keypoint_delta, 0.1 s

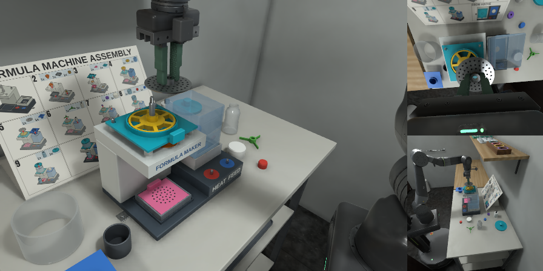R -50 205 528, 1 100 1, 66 -1 75, 23. Base. Camera 516, 5 54 84, 100 -9 0

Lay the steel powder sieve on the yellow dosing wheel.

R474507482506500507491500491 B500500500
